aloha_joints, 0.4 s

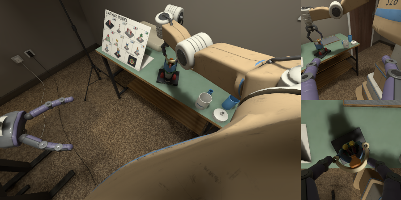R joints 63 11 -7 32 61 -93 95, 528 -463 190, 4 -15 -99, -95 -30 0, 72, tips 0 -47 146, 0 42 147. L joints 43 39 -30 105 -77 32 129, 315 91 341, -24 -93 -28, -96 26 -4, 126, tips 0 75 146, 0 -74 147. Torso joints 611. Base. Camera 77 -37 667, 45 -28 -84, -53 -85 0
[0.744, 0.689, -0.520, 1.825, -1.341, 0.553, 2.252, 1.00, 0.000, 0.075, 0.146, 0.000, -0.074, 0.147, 1.103, 0.201, -0.114, 0.564, 1.071, -1.623, 1.651, 0.57, 0.000, -0.047, 0.146, 0.000, 0.042, 0.147, 0.611, 0.000, 0.000, 0.000]

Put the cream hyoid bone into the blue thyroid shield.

[0.744, 0.689, -0.520, 1.825, -1.341, 0.553, 2.252, 1.00, 0.000, 0.075, 0.146, 0.000, -0.074, 0.147, 1.097, 0.193, -0.079, 0.545, 1.030, -1.590, 1.680, 0.45, 0.000, -0.031, 0.145, 0.000, 0.020, 0.144, 0.611, 0.000, 0.000, 0.000]
